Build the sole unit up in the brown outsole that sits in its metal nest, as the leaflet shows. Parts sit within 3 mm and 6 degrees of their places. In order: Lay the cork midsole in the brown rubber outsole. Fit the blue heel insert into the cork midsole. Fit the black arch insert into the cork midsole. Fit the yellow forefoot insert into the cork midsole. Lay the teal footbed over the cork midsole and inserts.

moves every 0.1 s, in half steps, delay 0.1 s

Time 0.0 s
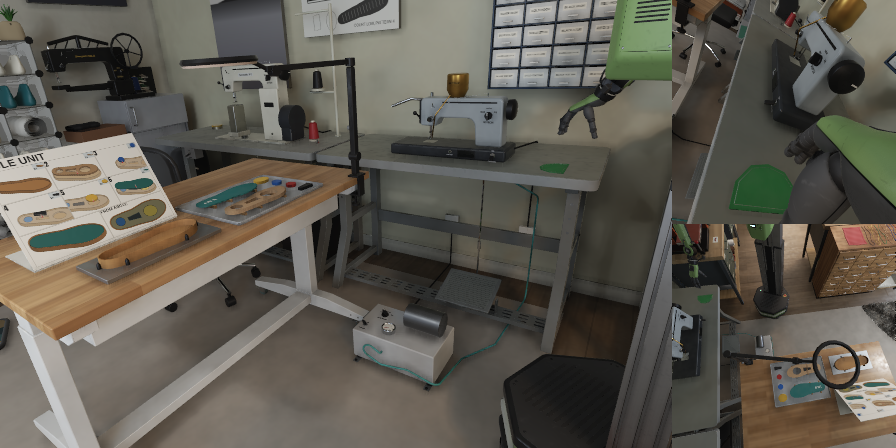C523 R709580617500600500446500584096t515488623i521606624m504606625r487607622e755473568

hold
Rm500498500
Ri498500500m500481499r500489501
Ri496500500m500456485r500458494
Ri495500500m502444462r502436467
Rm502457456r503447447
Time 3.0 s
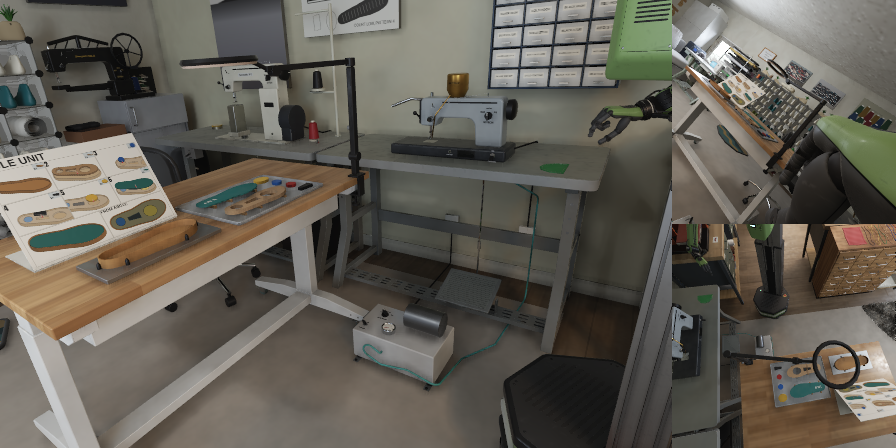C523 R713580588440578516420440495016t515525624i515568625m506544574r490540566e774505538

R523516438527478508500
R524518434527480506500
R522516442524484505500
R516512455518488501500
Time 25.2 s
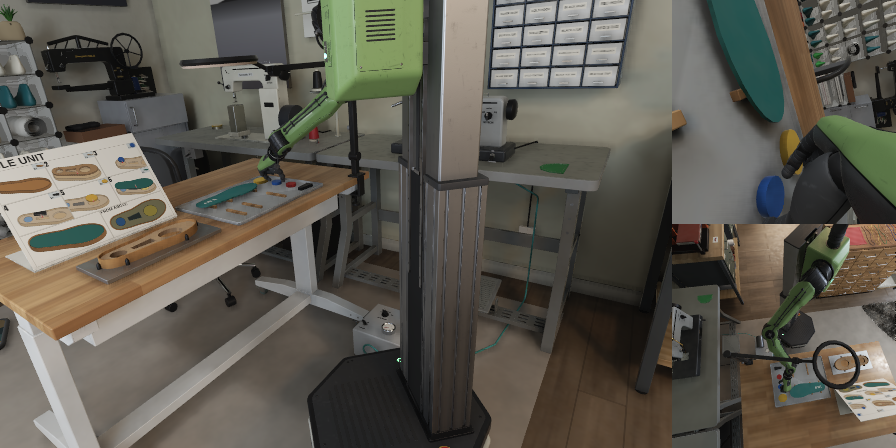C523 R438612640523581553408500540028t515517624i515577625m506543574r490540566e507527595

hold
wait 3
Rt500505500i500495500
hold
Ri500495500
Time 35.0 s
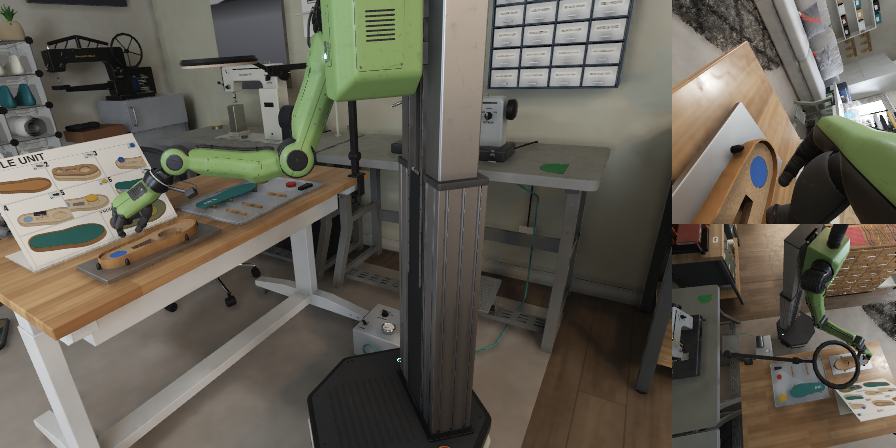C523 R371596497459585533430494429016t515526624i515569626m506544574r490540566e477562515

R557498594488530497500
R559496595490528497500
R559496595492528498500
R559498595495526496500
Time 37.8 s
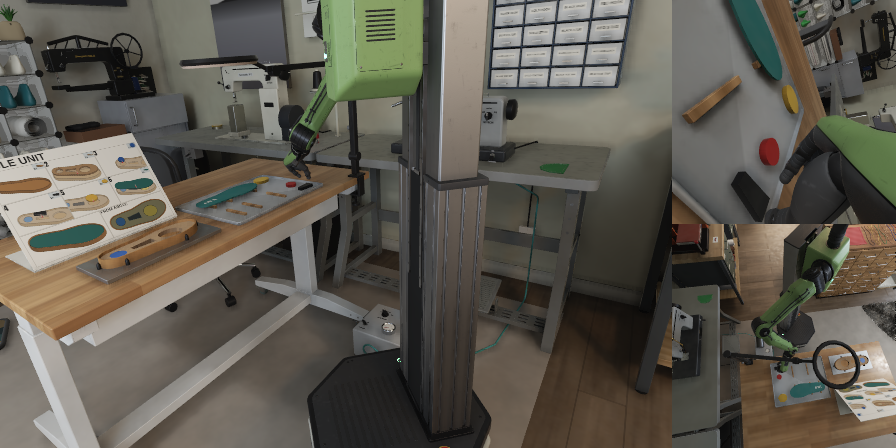C523 R467605620533584544421499561017t515525624i515570626m506544574r490540566e513506604

hold
R500500500
R500500500
hold
R499504502497502503500
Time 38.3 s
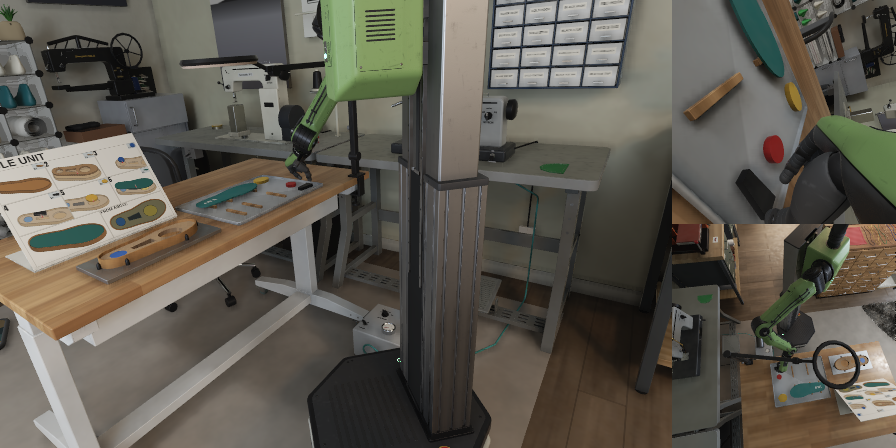C523 R467605620532584544421499561017t515525624i515570626m506544574r490540566e513505604

R499510504492502506500
R498516506489502507500
R499522504490504505500
R499524504493504504500
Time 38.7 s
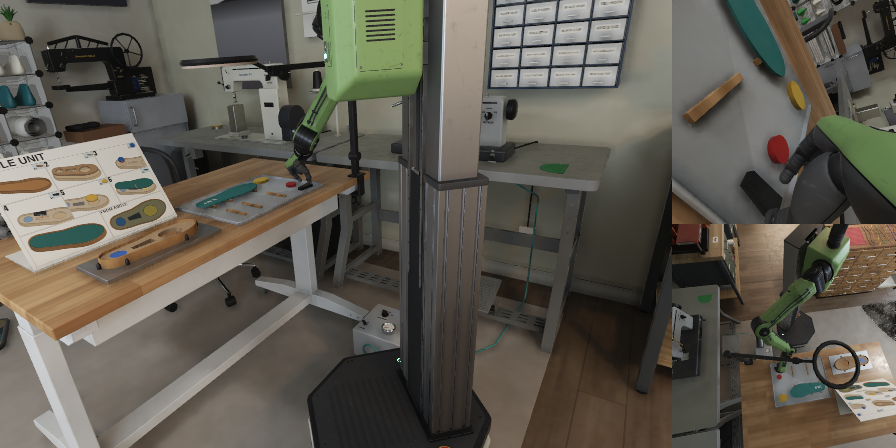C523 R467610621529588537422500563017t515525624i515570626m506544574r490540566e514506604

R499520502495502503500
R498512499498502501500
hold
hold
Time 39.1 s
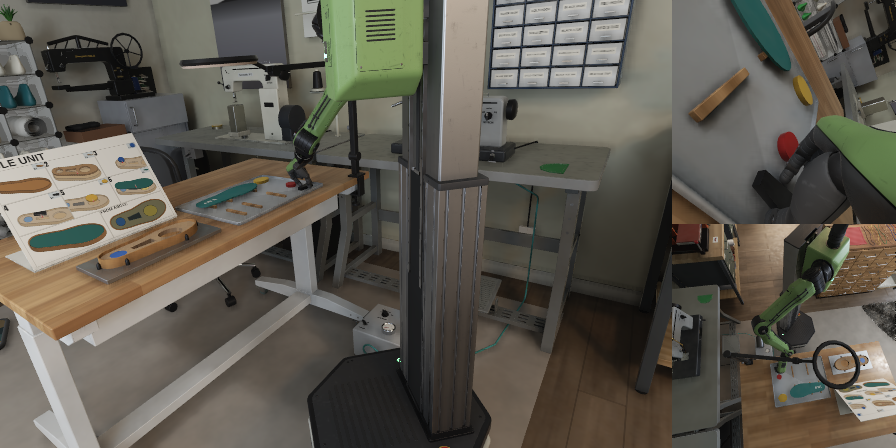C523 R467612621529589535423500564017t515525624i515570626m506544574r490540566e517510602

hold
Rt500506500i500494500
hold
Rt500506500i500494500
Rt500505500i500493500
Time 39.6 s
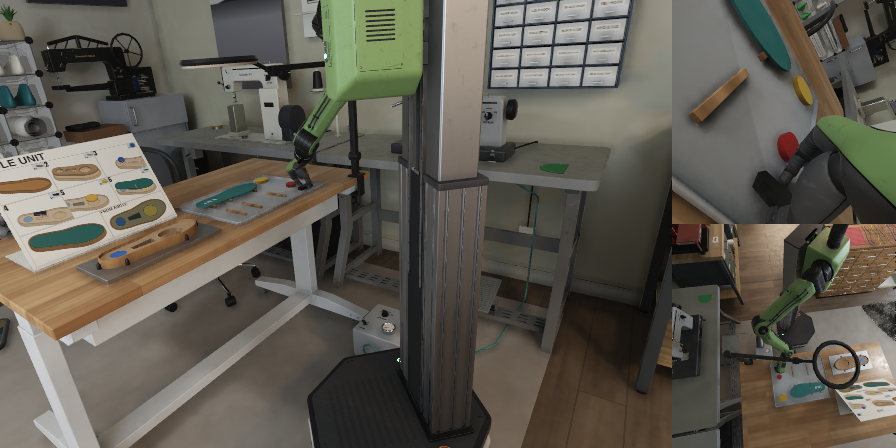C523 R467612621529589535423500564010t515529625i515565626m506544574r490540566e517510602

Rt501502499i501495499
Rt501507498i502491497m500500498r500500498
R500492500502500499500m500500497r500500497
R501480498507500498500t500510498i501491498
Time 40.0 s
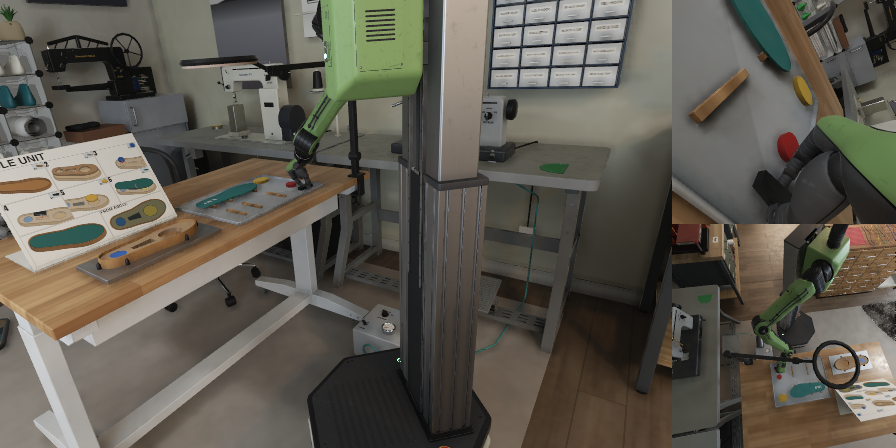C523 R467611621529589535423500564009t515529625i516562625m506544572r490540564e517510603

R493468494513504498500m500500497r500500497
R481458488518510501500m500500497r500500497
R461462478517520505500
R439476467510528507500t501509498i501491497m500500497r500501497
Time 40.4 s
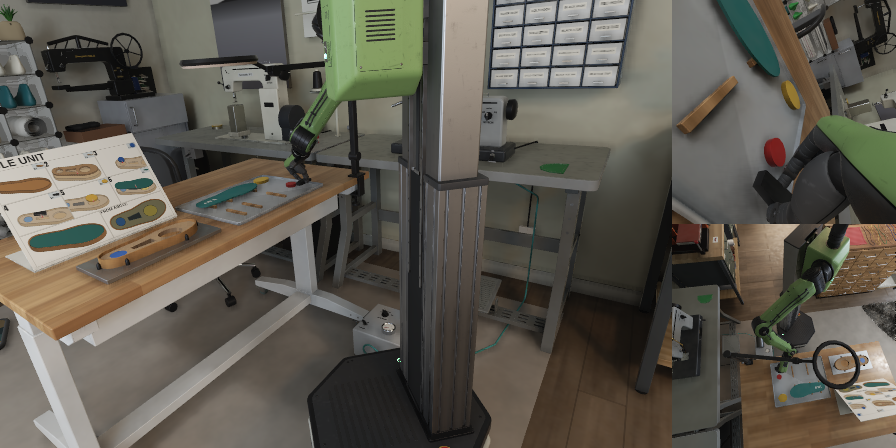C523 R464604620531585543426493567008t515530625i515563626m506544569r490540561e515512602

R423488463504534507500
R416490467498536506500m500500497r500501498
R418488474497538503500
R426484482496538501500
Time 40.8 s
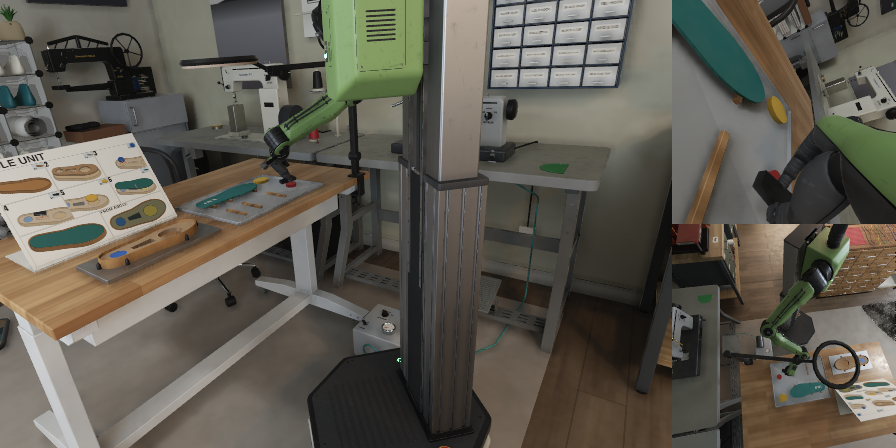C523 R448602612537586535446489584009t515530625i515563626m507544566r490541558e508535590

R436482491496536501500m500501498r500501499
R442480497496536501500
R449478502494534500500
R455480503494534500500
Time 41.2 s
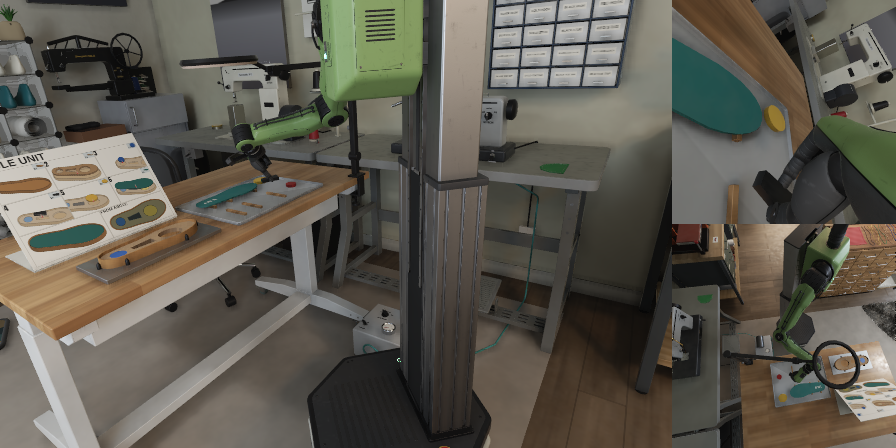C523 R433598610546587518475493596009t515530625i515563626m507545564r490542557e491543581

R463482504496528501500
R474486503496520501500
R486490504498512501500
R495494503
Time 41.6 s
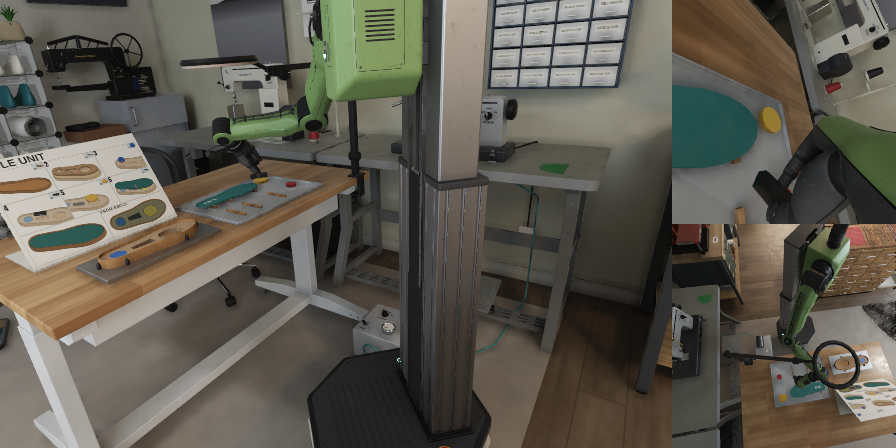C523 R428595610548587508490496599009t515530625i515563626m507545564r490542557e481543577

hold
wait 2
R500500500500500500500
hold
B500500505
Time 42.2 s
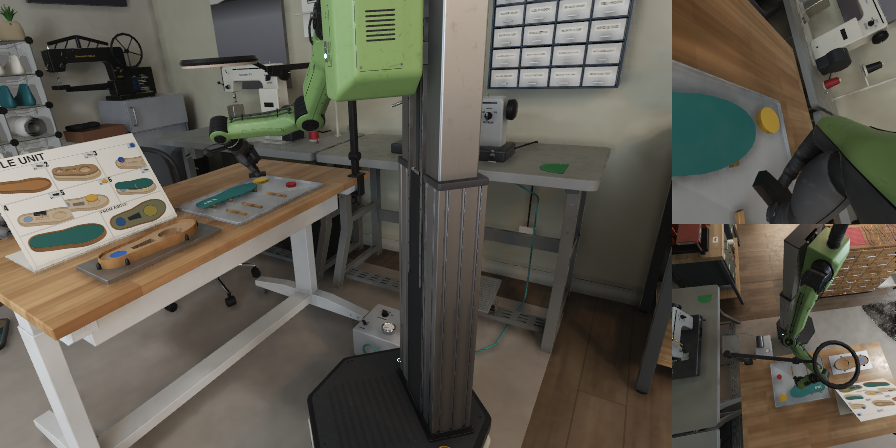C523 R427594610548588508491496600009t515530625i515563626m507545564r490542557e480543577

B500500516
B500500529
R499498498 B500500540
B500500549
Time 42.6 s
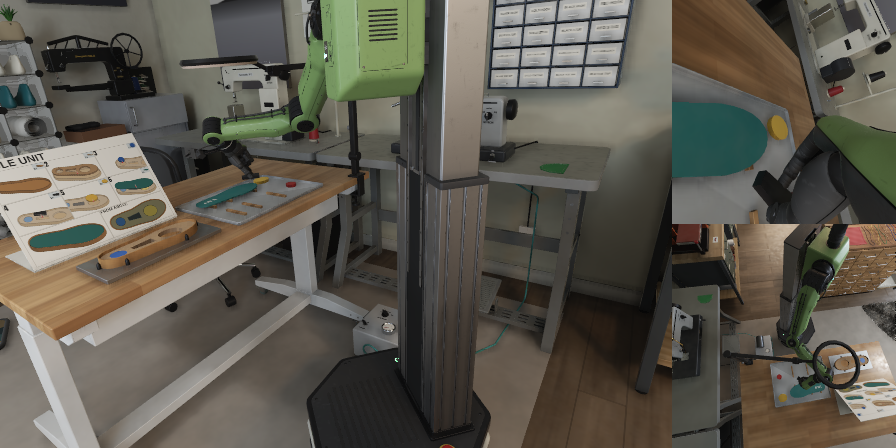C523 R416594600547588512482496598009t515530625i515563626m507545564r490542557e473543573

B500500558
R501500498 B500500566
B500500572
B500500576
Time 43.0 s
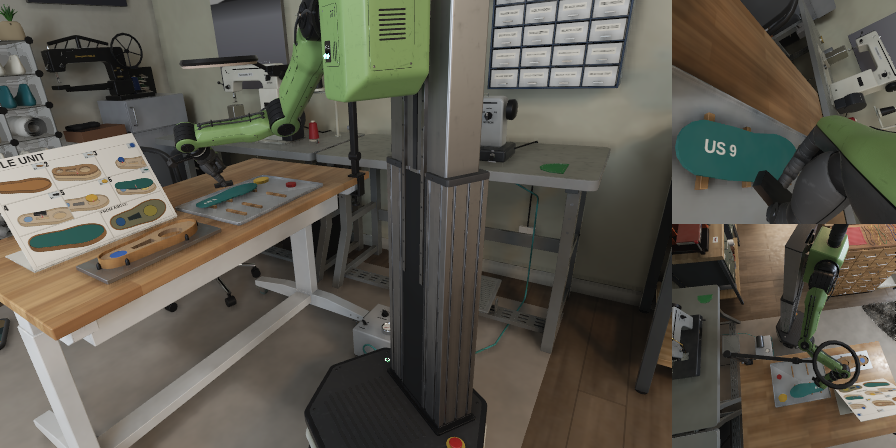C523 R395595574543588521463496593009t515530625i515563626m507545564r490542557e458543560

B500500578
R501498498 B500500579
B500500578
B500500575
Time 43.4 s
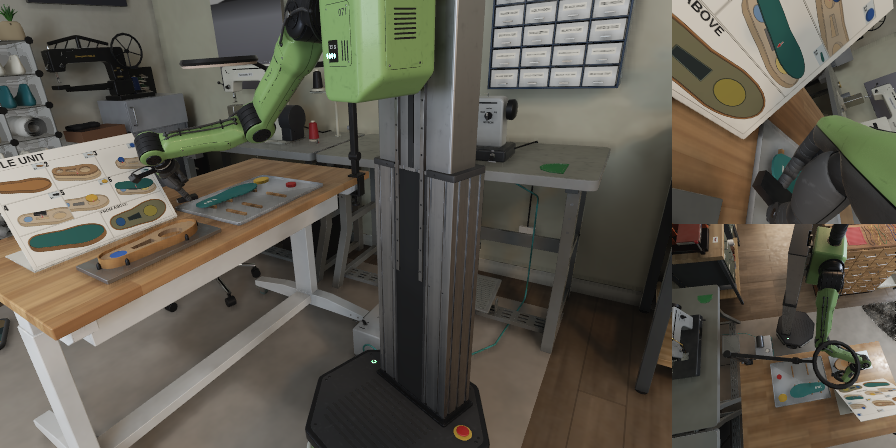C523 R378594540537588530442496581009t515530625i515563626m507545564r490542557e442543541

B500500571
R500500500 B500500565
B500500557
B500500548
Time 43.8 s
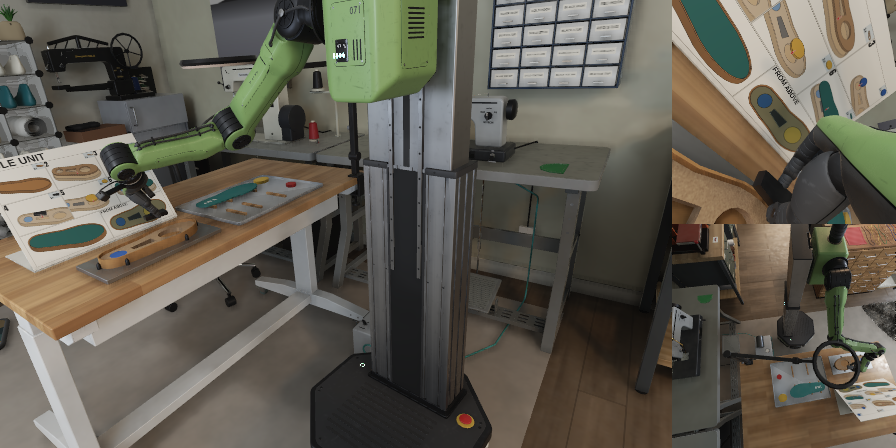C523 R370594510531588537428496569009t515530625i515563626m507545564r490542557e432543523

B500500538
R499500502 B500500527
B500500516
hold
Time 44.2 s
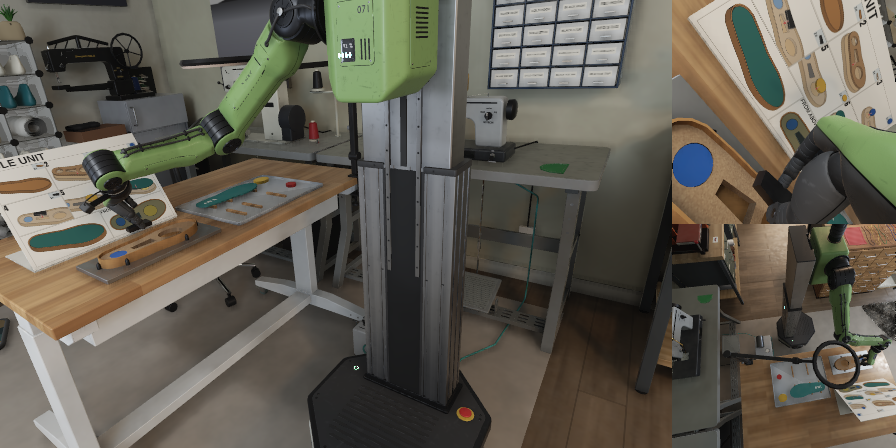C523 R368594499528588539423496564009t515530625i515563626m507545564r490542557e429543514

hold
hold
R500500500
hold
hold
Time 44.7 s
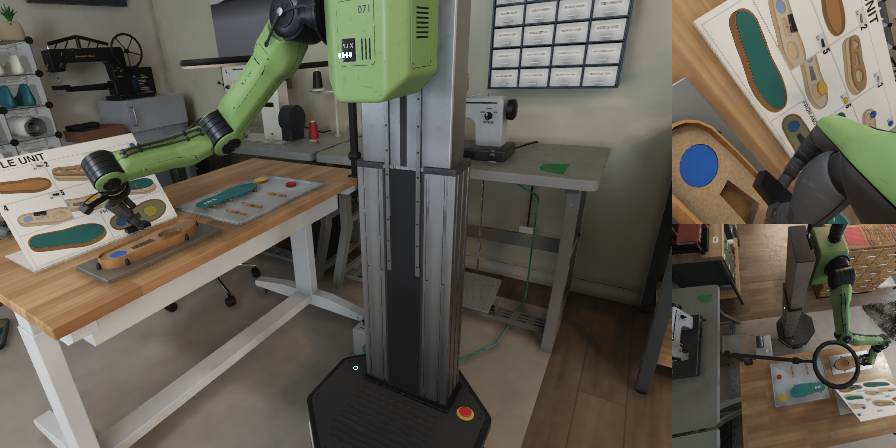C523 R368594499528588539423496564009t515530625i515563626m507545564r490542557e429543514

R502514501498500501500
R504532499496498501500
R506542500496498501500
R504540499493498502500
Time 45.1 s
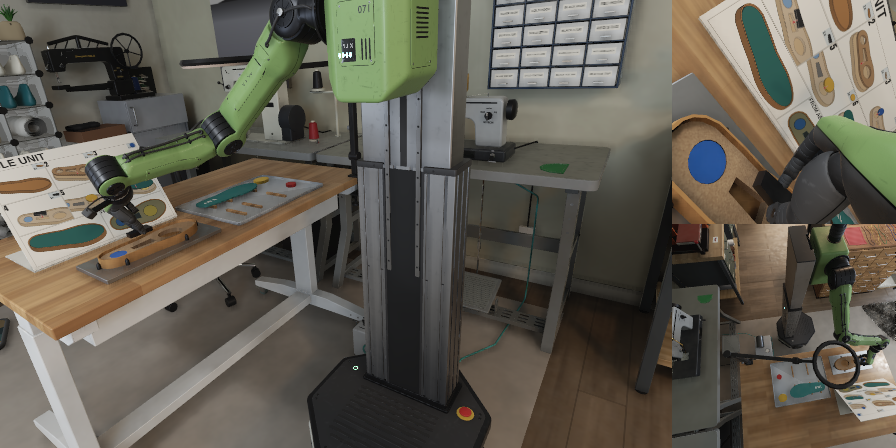C523 R369601499527589537423498563009t515530625i515563626m507545564r490542557e431544514

R502530499
R502520501
R500510500498500499500
hold
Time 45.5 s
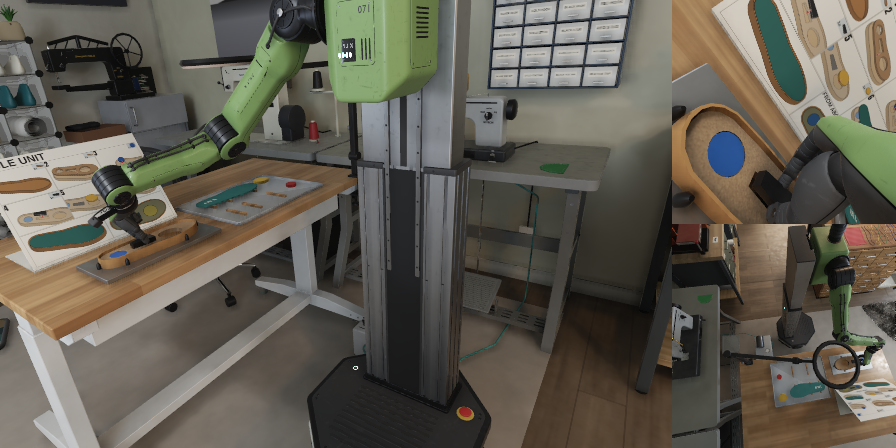C523 R369605499527590535422499563009t515530625i515563626m507545564r490542557e432546513

hold
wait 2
Rt501507498i501494498
R500496500t500502500i500498500
Rt500499500i500501500
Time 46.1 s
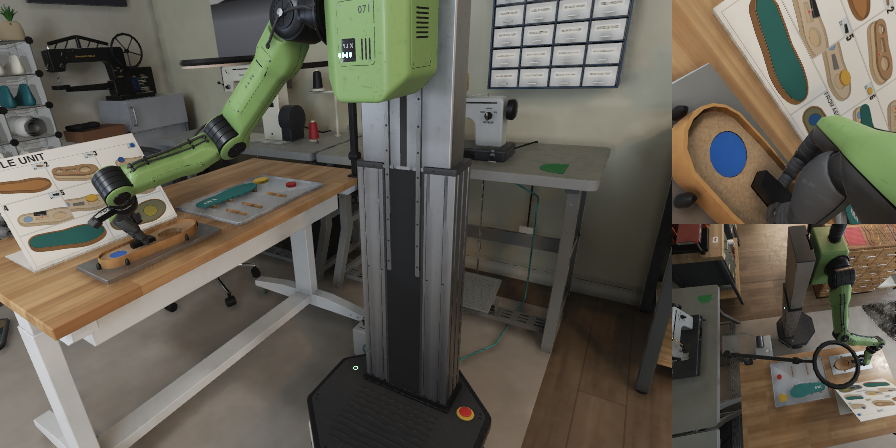C523 R369605499527590535422499563009t515530625i515563626m507545564r490542557e432545513

R502492501502500501500t500498500i500502500
R502480499t500497500i500503500
R501466498504500499500t500496500i500504500
R500462500506500500500t500497500m500500502r500499501
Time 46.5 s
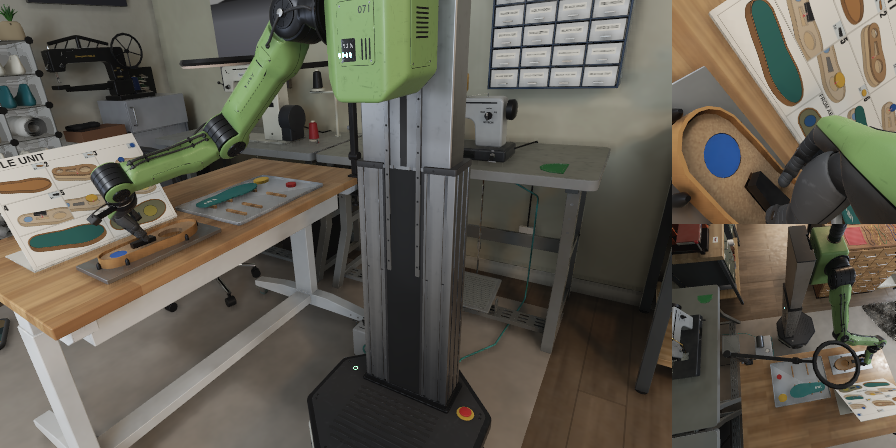C523 R369600499527589537422497563015t515526625i515567626m507545564r490542557e431545514

R500468500t500499500m500498504r500498505
R500482500502502499500i500500499m500499503r500498506
Rm500498505r500499506
R500498500t500501500m500498504r500500504
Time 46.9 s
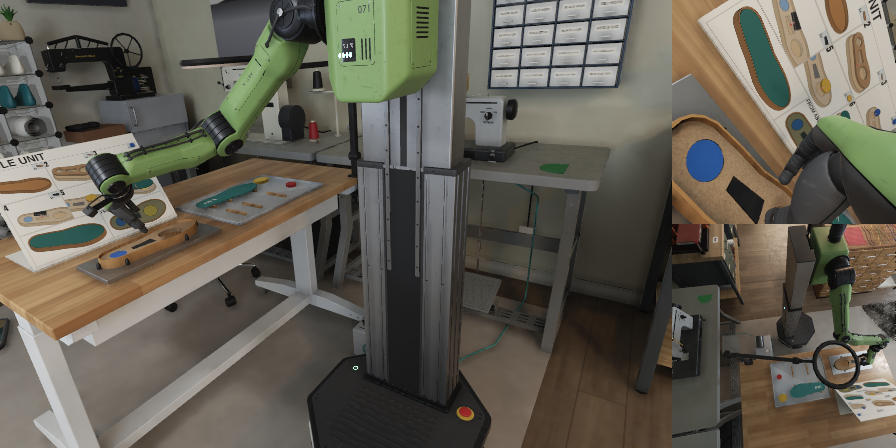C523 R369596499527588538423496563015t515525625i515568625m507543568r490540563e430543514

Rm500498504
Rm500500502
Rm500501502r500500501
B500500498
B500500492
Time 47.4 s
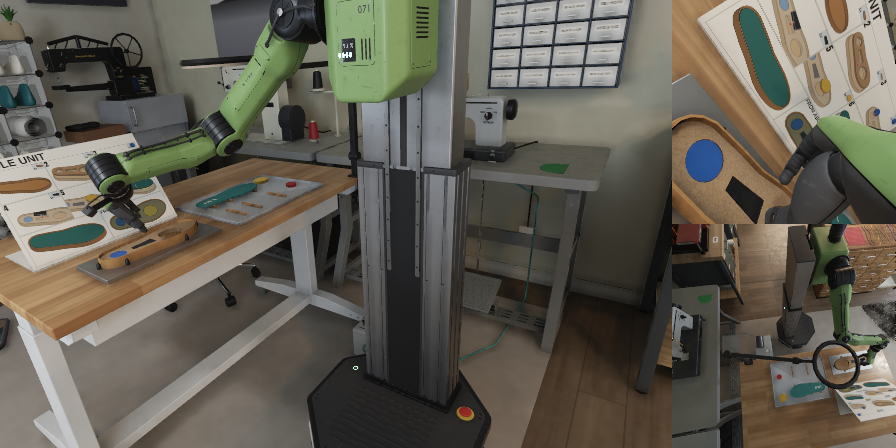C523 R369596499528588538423496564014t515526625i515568625m507542572r490540566e430543514

Rm499501502 B500500482
B500500472
R501500502 B500500463
B500500455
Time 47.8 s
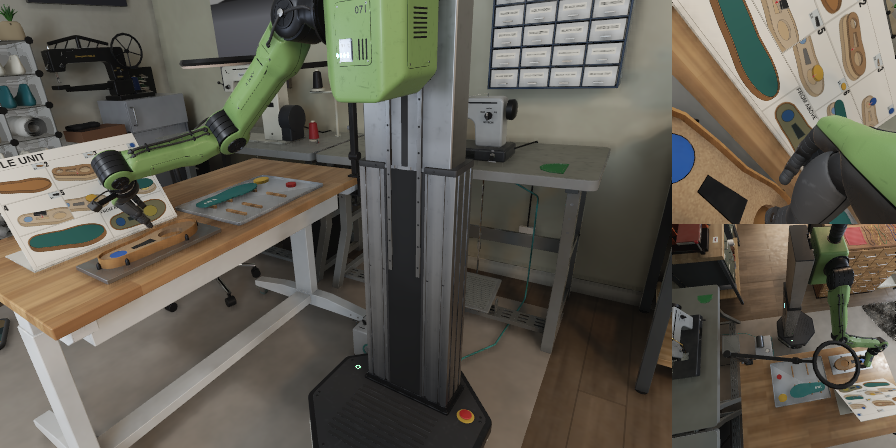C523 R371596511530588536428496569015t515526625i515568625m506543574r490540566e433543522

R501500502 B500500447
B500500440
R499500502500500500500 B500500433
B500500428
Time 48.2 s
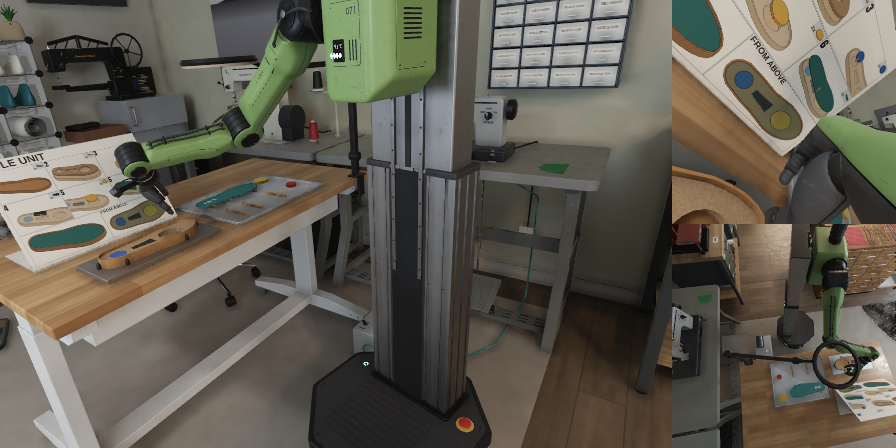C523 R380596544537588530443496582015t515526625i515568625m506543574r490540566e441543539

B500500424
B500500422
B500500419
B500500418
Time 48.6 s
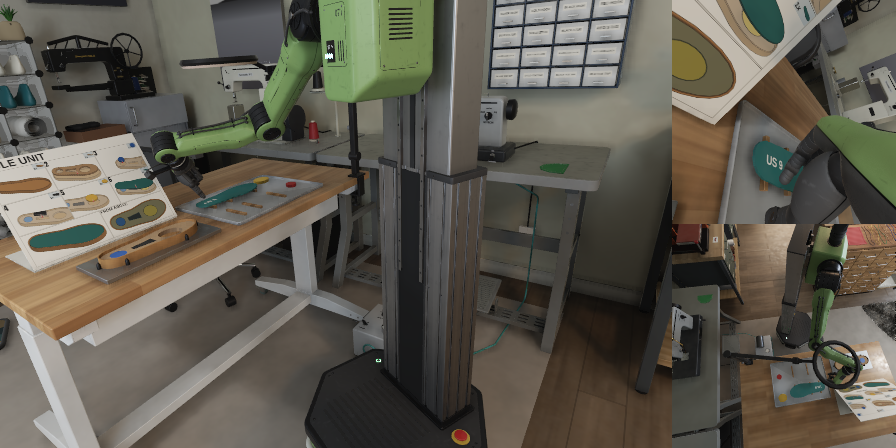C523 R398596578543588520464496593015t515526625i515568625m506543574r490540566e456543558

R502500501 B500500418
B500500419
B500500421
B500500425
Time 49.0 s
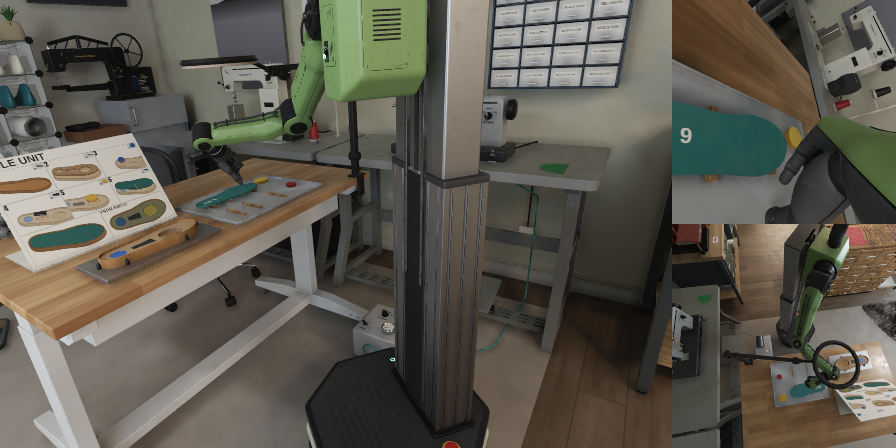C523 R421596604546588511485496599015t515526625i515568625m506543574r490540566e476543574

B500500430
R501498498 B500500436
B500500442
B500500449
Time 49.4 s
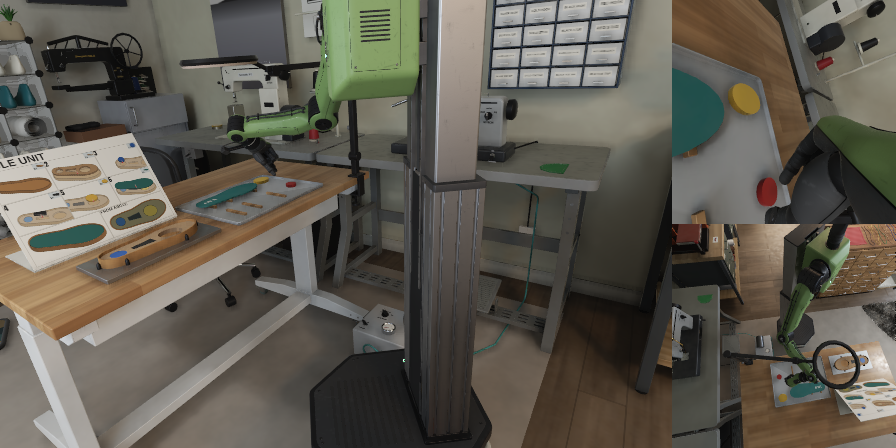C523 R446596623547588501504496600015t515526625i515568625m506543574r490540566e495543583

B500500457
B500500466
R499498498 B500500475
B500500485
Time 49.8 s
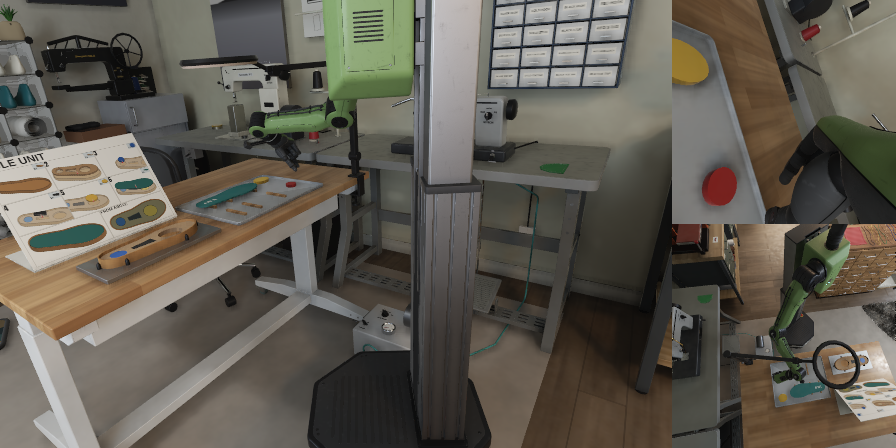C523 R462596631547588496515496599015t515526625i515568625m506543574r490540566e506543586

B500500494
R498500499
hold
hold
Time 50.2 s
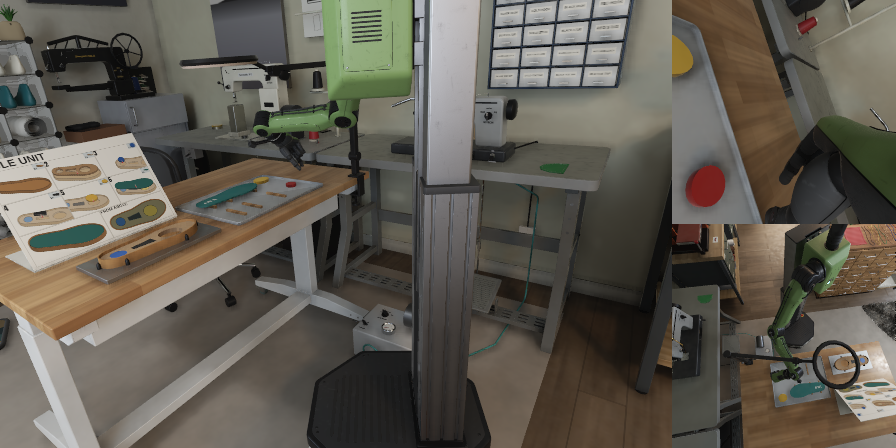C523 R463596632547588495516496599015t515526625i515568625m506543574r490540566e507543586

hold
R496500501498492499500t500491499i500508500
R491500502498484499500t500483499i500516500
R488498505498476499500
R484498506496470499500t500490500
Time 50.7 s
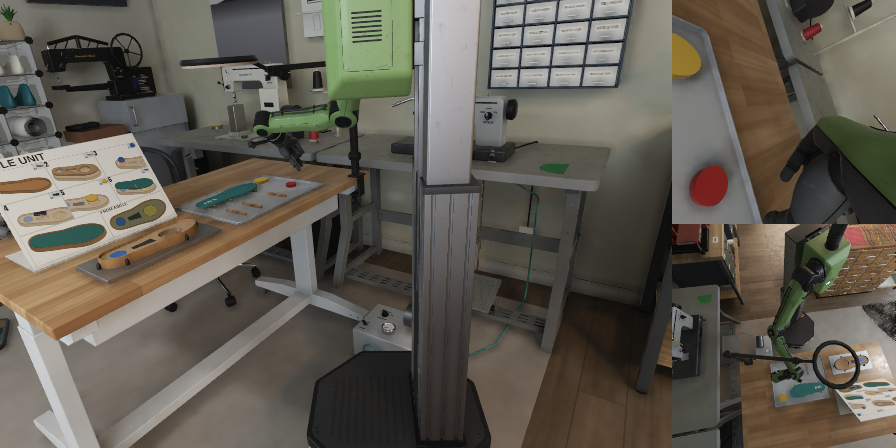C523 R462596632547588498508498600030t515515624i515579625m506543574r490540566e508543587

R479500506496466499500
R477500508498464499500
R477502508498464499500
R475502507498464499500
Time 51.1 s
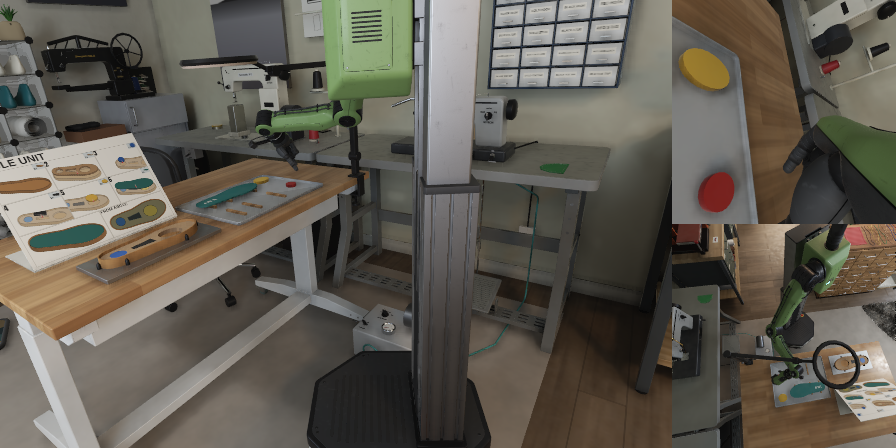C523 R457596634547588510480500598040t515509624i515584625m506543574r490540566e511543588

R476502510500464500500
R474502509501464498500
R470502510501464498500
R467502511501464498500
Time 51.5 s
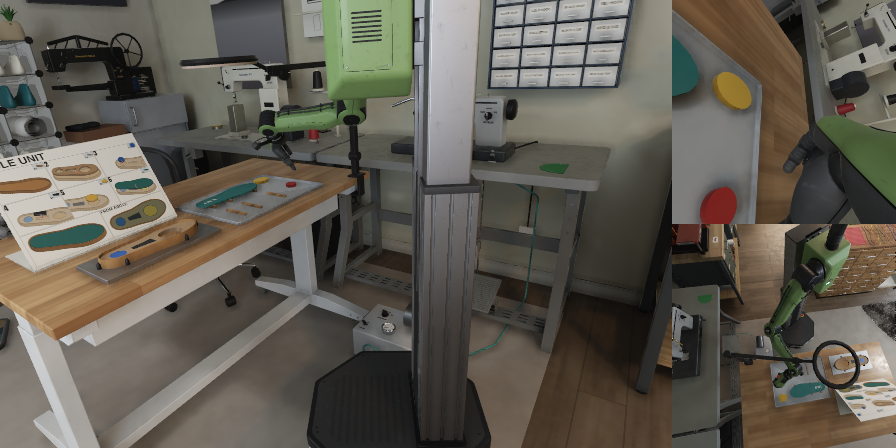C523 R451597637544587522454501589040t515509624i515584625m506543574r490540566e513542588

R465502513502464499500
R461502513502464499500
R456502516502466499500
R451504519503466497500
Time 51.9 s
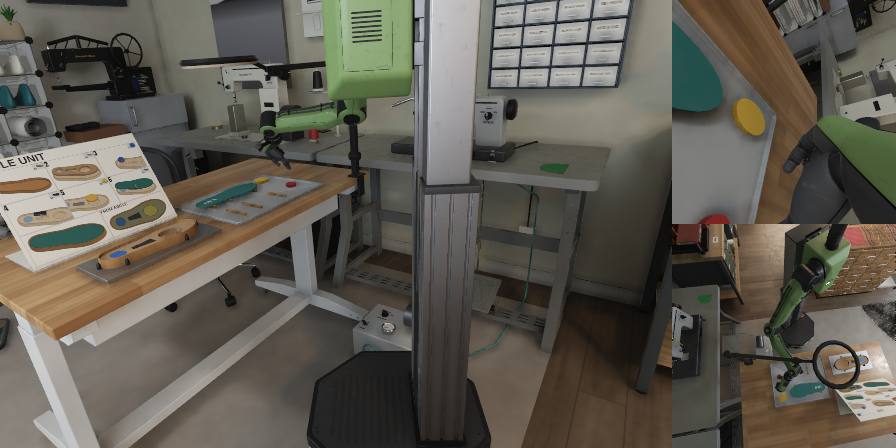C523 R444597640539586533435501576040t515509624i515584625m506543574r490540566e512542588

R441506522503464497500
R432508526503464497500
R427510526505466497500
R430512525504468499500
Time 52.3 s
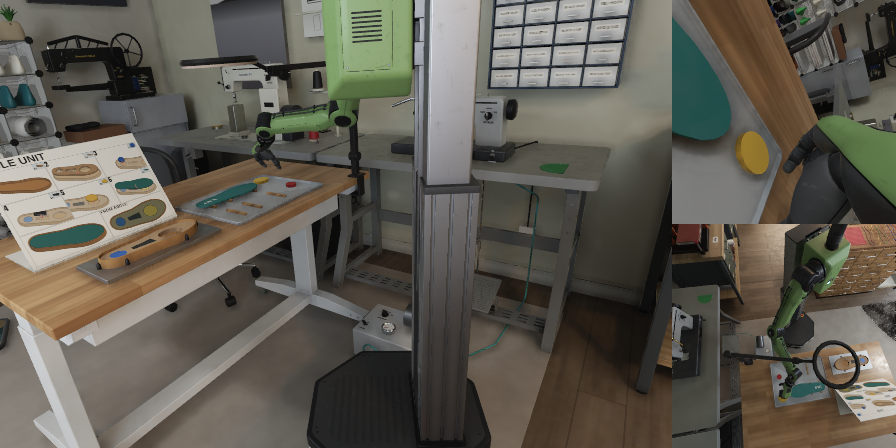C523 R431598646532584544417502556040t515509624i515584625m506543574r490540566e502543586

R446516519504476501500
R465516513501486502500
R484510506501492502500
hold
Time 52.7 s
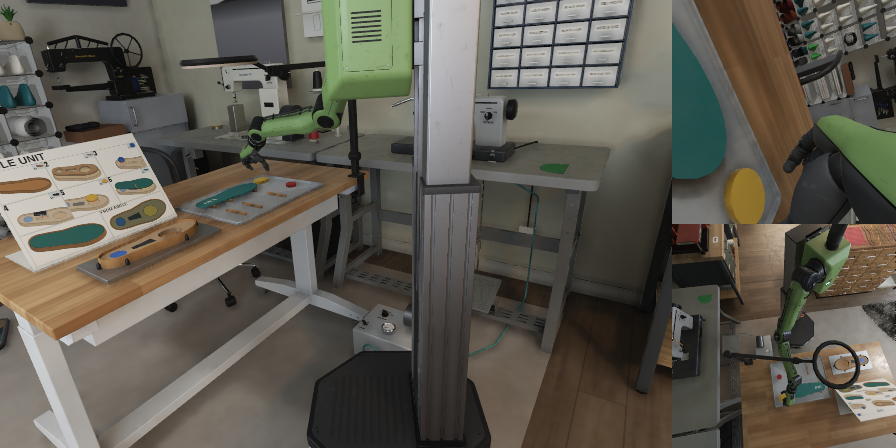C523 R420602650524583550410501543040t515509624i515584625m506543574r490540566e494543584

hold
hold
hold
hold
hold
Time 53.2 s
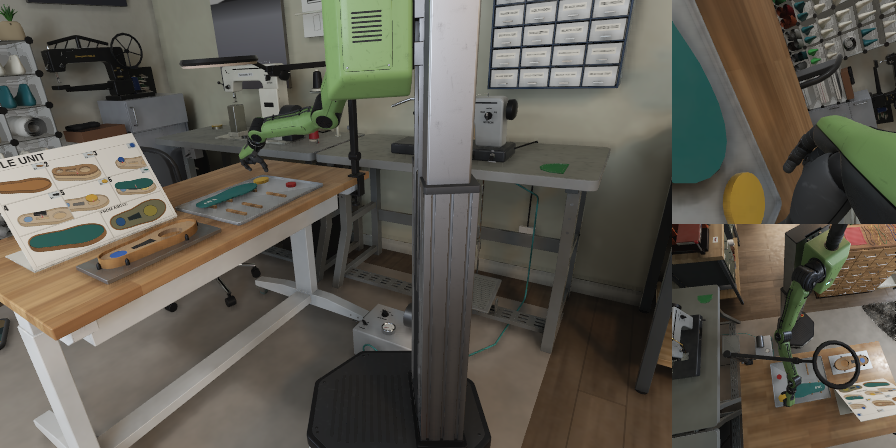C523 R420602650524583550409500542040t515509624i515584625m506543574r490540566e494543584

hold
R502500501500502500500
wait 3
R502512501500500500500
R506526502498500501500
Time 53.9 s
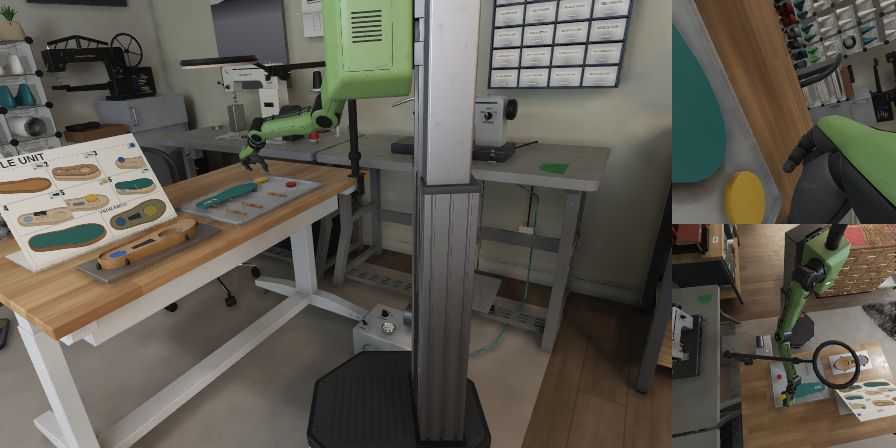C523 R420602650524583550410500543040t515509624i515584625m506543574r490540566e494543583

R506536500495500503500
R504536499
R502530501498498501500
R502522501
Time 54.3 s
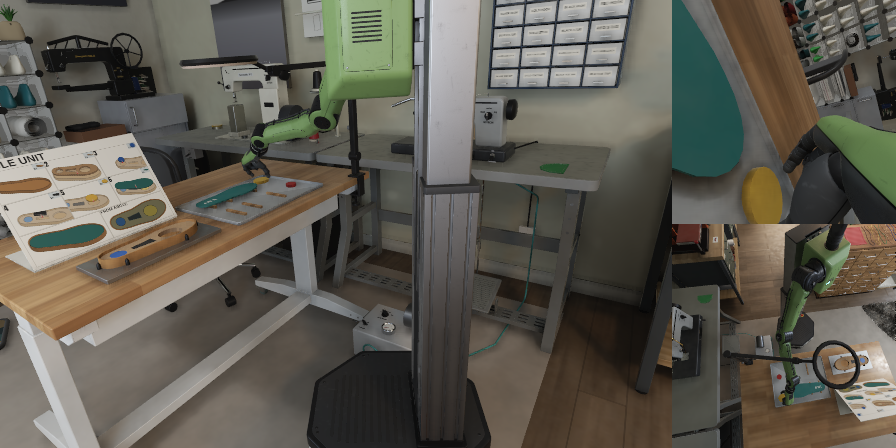C523 R421610650523585548410500543040t515509624i515584625m506543574r490540566e492543582

R501512498499500502500
hold
R499500498500500500500
hold
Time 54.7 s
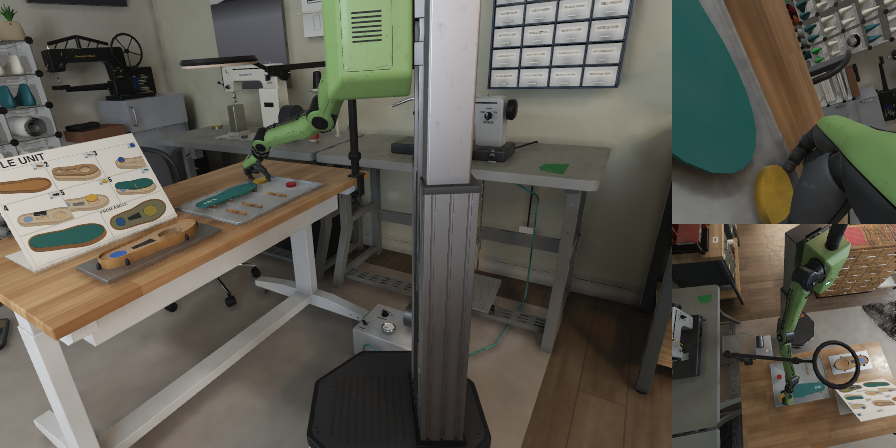C523 R421612650522585547409500542040t515509624i515584625m506543574r490540566e491544581

Rt501505500i500495500
R500500500t501506500i500494500
hold
Rt500504500i500495500
